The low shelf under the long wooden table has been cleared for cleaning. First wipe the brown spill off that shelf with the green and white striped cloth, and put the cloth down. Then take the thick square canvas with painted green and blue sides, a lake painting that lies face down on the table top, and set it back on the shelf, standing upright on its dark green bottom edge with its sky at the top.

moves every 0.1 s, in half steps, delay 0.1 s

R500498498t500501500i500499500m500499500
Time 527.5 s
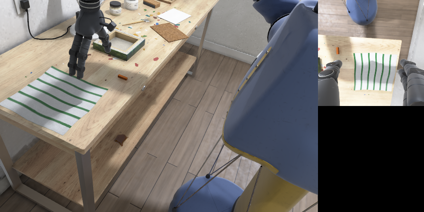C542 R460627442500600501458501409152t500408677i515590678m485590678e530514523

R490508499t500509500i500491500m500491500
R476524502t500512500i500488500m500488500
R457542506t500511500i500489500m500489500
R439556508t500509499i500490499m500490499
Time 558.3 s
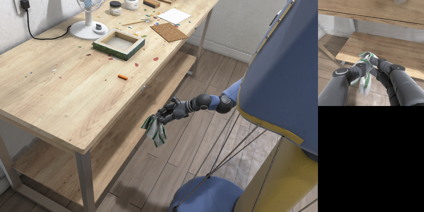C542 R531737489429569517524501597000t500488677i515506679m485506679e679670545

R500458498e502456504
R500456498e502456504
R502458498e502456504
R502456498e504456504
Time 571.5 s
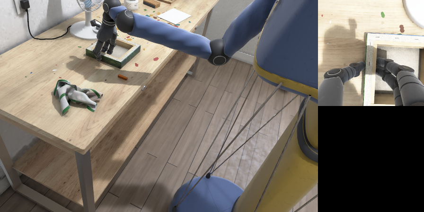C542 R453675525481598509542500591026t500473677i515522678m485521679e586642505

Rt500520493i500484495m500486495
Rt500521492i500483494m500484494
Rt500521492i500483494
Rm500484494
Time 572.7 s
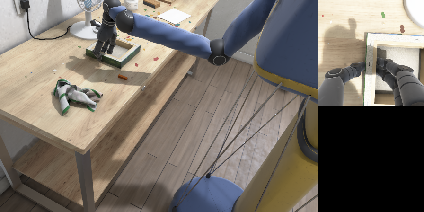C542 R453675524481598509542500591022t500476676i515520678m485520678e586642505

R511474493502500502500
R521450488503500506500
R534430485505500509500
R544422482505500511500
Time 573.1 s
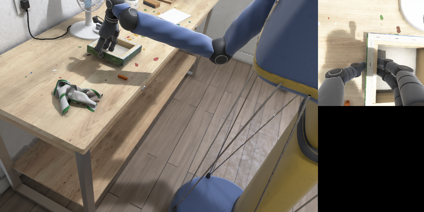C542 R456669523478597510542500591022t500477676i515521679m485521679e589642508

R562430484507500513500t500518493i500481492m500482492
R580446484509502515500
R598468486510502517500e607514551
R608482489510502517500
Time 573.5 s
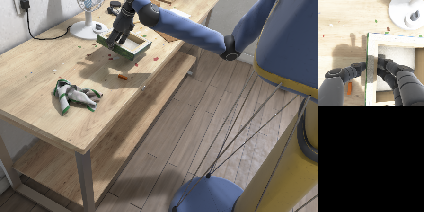C542 R470655520467593516543500590022t500477675i515521679m485521678e603643520

R614488490510502519500
R610488489510504519500
R596494490510502517500
R581498492509500513500
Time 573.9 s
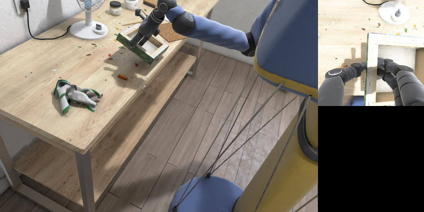C542 R494653519454586523545501589022t500477675i515521679m485521678e632643535

R573500489509498513500e590462568
R570502487507496513500
R570506485507496513500
R568508483507496515500e539430594
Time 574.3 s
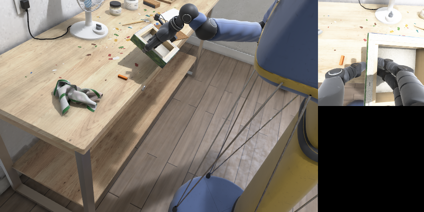C542 R509654517445579526544502590022t500477675i515521679m485521678e652634552

R576516488508492517500e564444561
R585528475506488517500e607464517
R593534475508486521500e618442530
R598542470507482525500e617426538
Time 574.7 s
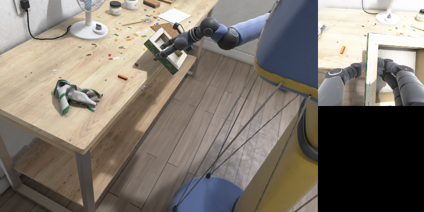C542 R526659514433570525538503593022t500477675i515521679m485521678e666621566

R594552469507478525500e602420541
R588562469507474525500e584420539
R584568468507472525500e567428533
R584572468507470525500e554440526
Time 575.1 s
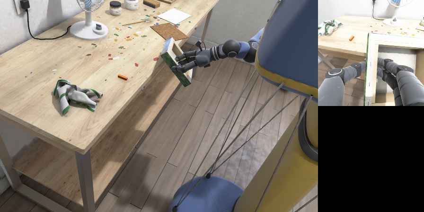C542 R545671508418555515521504598022t500477675i515521679m485521678e688606573

R582570468507470525500e542456518
R582568468506470523500e531468509
R571560473506474521500e522480504
R554546479506480517500e512490499
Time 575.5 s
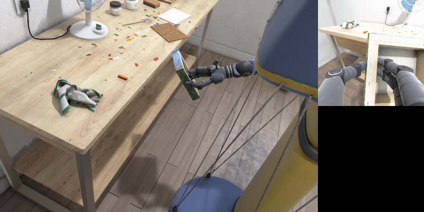C542 R562686501408539499500503600022t500477675i515521678m485521678e698597576

R534530485503488510500
R515512493
hold
hold
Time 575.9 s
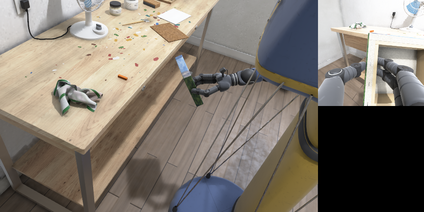C542 R569691499406533492492502600022t500477675i515521678m485521678e699597575

R500496498504500500500
hold
hold
Rt500517494i500480492
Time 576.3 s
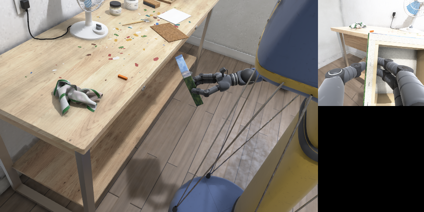C542 R569691499406533492492501600022t500477675i515521678m485521678e700597575

R498498498
R498500498
hold
hold
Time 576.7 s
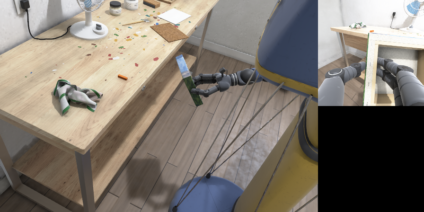C542 R568691499406533492492501600022t500476676i515521678m485520678e699597575

hold
R500498498
R500504498e499502506
R500512498e499510506
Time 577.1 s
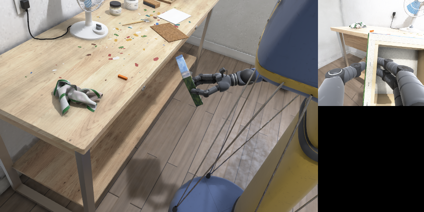C542 R568691499406533492492501600022t500476676i515521678m485520678e699597575

R500520500e502520504
R500526498e502526502
R500534498e502532502
R500540498e502538500
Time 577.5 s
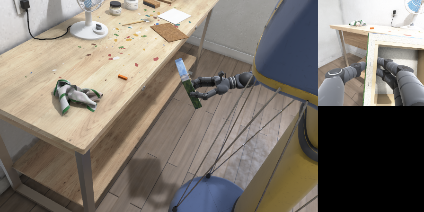C542 R568697499406533492492501600022t500476676i515521678m485520678e699602575

R500548498e502542498
R500542498e500538500
R502536498e502534502
R502534498e502534504
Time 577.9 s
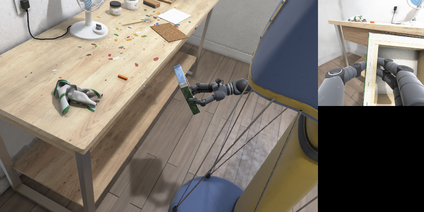C542 R568706499406533492492501600022t500476676i515521678m485520678e699611574

R500538498e502538504
R500536498e502538504
R500538498e502538502
R500540498e502538500
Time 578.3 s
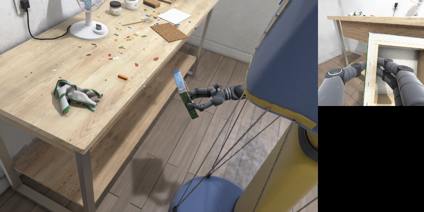C542 R568716499406533492492501600022t500476676i515521678m485520678e699620575

R500540498e502538502
R502536498e502536504
R500534498e502536504
R500538498e502538502
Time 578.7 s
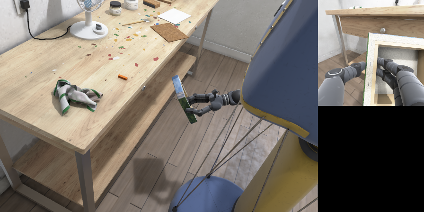C542 R568725499406533492492501600022t500476676i515521678m485520678e699629575

R500538498e502538502
R500540498e502538502
R500538500e502538502
R500540498e502540502
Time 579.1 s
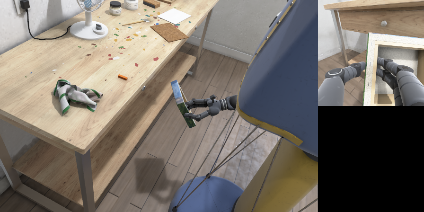C542 R568734499406533492492501600022t500476676i515521678m485520677e699638575

R500538498e502538502
R500538498e502538502
R502536498e502536504
R502536498e502536504
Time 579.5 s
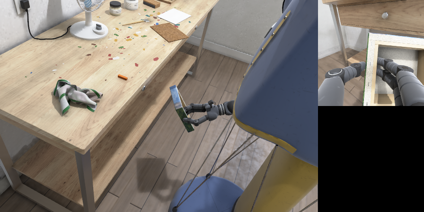C542 R568743499406533492492501600022t500476676i515521678m485520678e699647575

R500538500e502538502
R500540498e502540500
R500538498e502538502
R500536498e502536502
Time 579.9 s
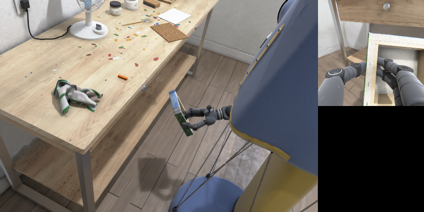C542 R568752499406533492492501600022t500476676i515521678m485520677e699656575

R500536500e500536502
R500536498e502536502
R500534498e502536502
R500536498e502536502
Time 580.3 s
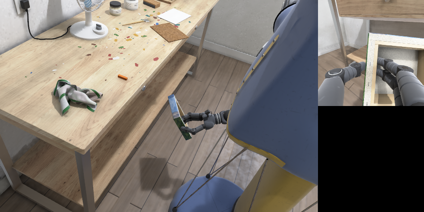C542 R568761499406533492492501600022t500476676i515521678m485520677e699665575

R500532500e502534504
R500526500e501532506
R502516498e501522506
R500508498e502512502
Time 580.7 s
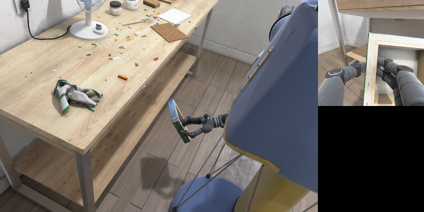C542 R568768499406533492492501600022t500476676i515521678m485520677e699673575

R500502498
hold
hold
hold
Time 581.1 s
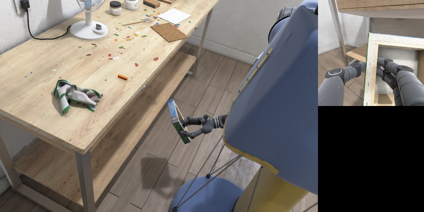C542 R568769499406533492492501600022t500476676i515521678m485520677e699674575

R480508500503502506500
R458518502503502514500
R437530504502504522500
R423538506501506526500
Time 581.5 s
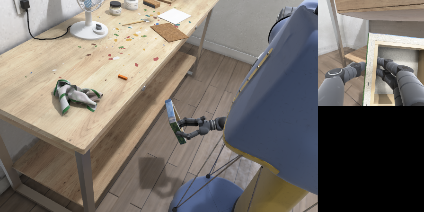C542 R562771499404526493493500600022t500476676i515521678m485520677e697679572

R411542509501508528500e448588434
R410542513501508526500
R410540519502508524500
R411536525502510520500
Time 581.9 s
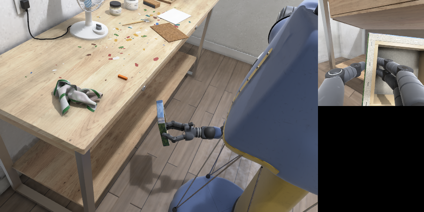C542 R543781502400505498498500600022t500476676i515521678m485520677e687697558

R412534533505510515500e435560443
R413530541505512513500e433552451
R417528546505512511500t500519493i500480492m500485495e434544453
R417526546503512508500e432540453
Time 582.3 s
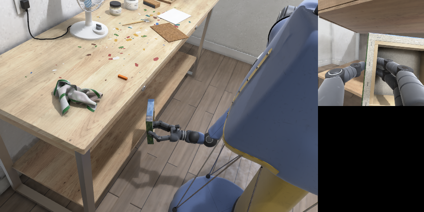C542 R523788510400492506506499600022t500475676i515520678m485519677e673711545

R417524548503512506500e430536453
R417526548505512507500e425536450
R417526548505512507500e419534445
R417526548503512506500e412532441
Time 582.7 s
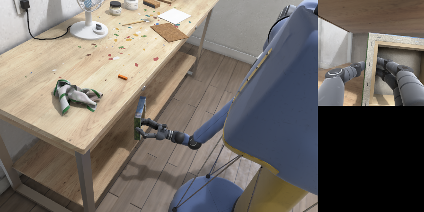C542 R505794521402485513514497599022t500475676i515520678m485519677e657720534

R421524546503512506500e408526438
R425522543503512506500e404522438
R442516532504510504500e419516447
R460510522e439510464
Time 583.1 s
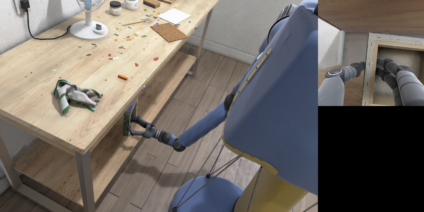C542 R488800531404479520521497598022t500475676i515520678m485519677e637726520

R481504512502504500500e468502481
hold
hold
R498496498
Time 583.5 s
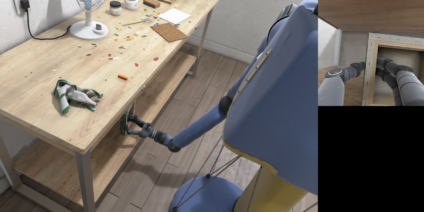C542 R484801533405478522523497597022t500475677i515520678m485519677e629727515

hold
R500498500
R500512500
R500528500504500498500
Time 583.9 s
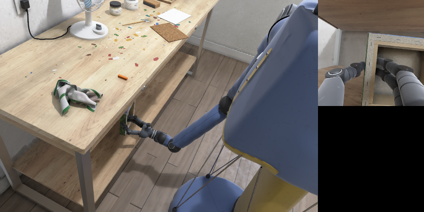C542 R484802534405478522524497597022t500475677i515520678m485519677e628727515

R498530498
R500524500504502500500
R500520498
R502514496
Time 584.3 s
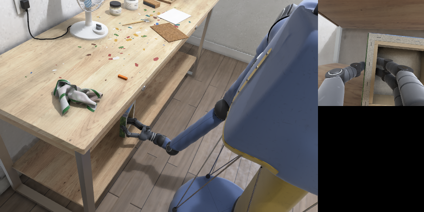C542 R484809533405478522524496597022t500475677i515520678m485519677e620728506

R500506498
hold
R504504498
hold
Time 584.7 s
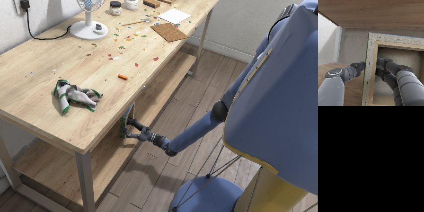C542 R483810534405477523524496597022t500475677i515520678m485519677e617728502

R504506498500500498500t500515495i500486495m500490497
Rt500505499i500495499m500496499
Rt500499500i500501500m500501500
Rt500498500i500502500m500502500
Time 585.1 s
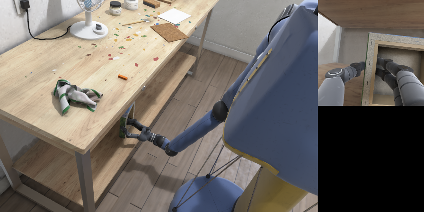C542 R483810534405478523524496597023t500475677i515521678m485519678e617728503

R502500498t500497499i500503499m500503499
Rt500496499i500503499m500504499
Rt500488500i500514500m500514500
Rt500487500i500516500m500517501
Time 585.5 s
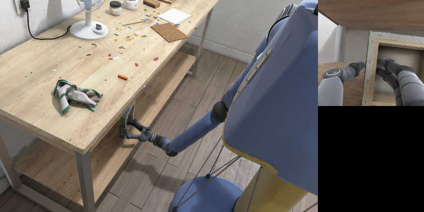C542 R484811533405478523524495597031t500470676i515525678m485524677e617728503

Rt500490500
Ri500506500
Rt500499500
hold
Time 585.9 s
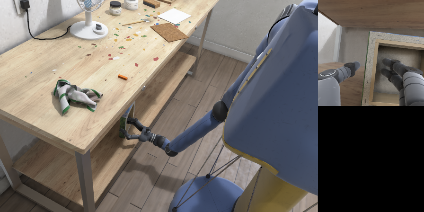C542 R484811533405478523524495597058t500459676i515539678m485539678e617728503

hold
hold
hold
hold
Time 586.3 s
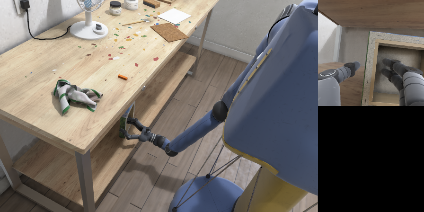C542 R484811533405478523524495597058t500459676i515539678m485539678e617728503

R502496500
hold
hold
R500496498
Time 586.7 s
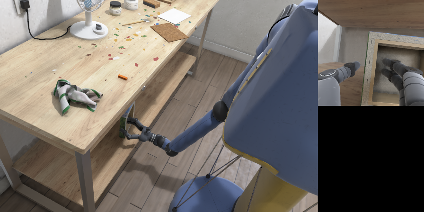C542 R484811534405478523524495597058t500459676i515539678m485539678e618728503

hold
R504496498
R519496494
R537496490e531502509
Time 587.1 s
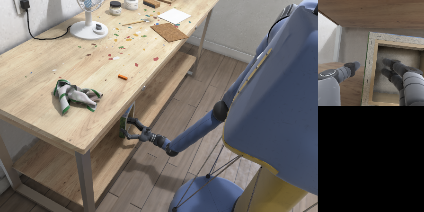C542 R485810533405478523524495597058t500459676i515539678m485539678e618728503

R552498485e545504511
R560494486e557504514
R564490484
R570486483
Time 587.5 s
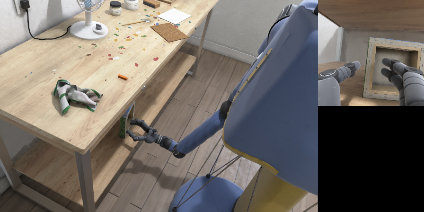C542 R496810531405479523524495597058t500459676i515539678m485539678e629729507

R579480478
R585474479
R583474478e578488526
R574478481e564488521
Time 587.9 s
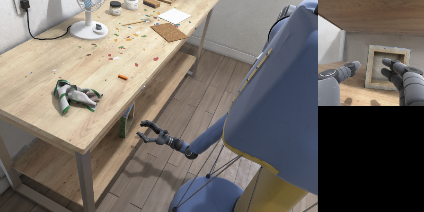C542 R514806526405479523524496597058t500459676i515539678m485539678e649728513

R560482486e549492511
R541486488
R519490494
R506496497
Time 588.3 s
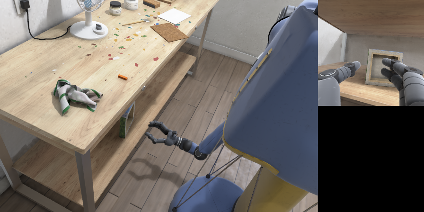C542 R524803524405479523524495597058t500459676i515539678m485539678e661725518

hold
hold
hold
hold
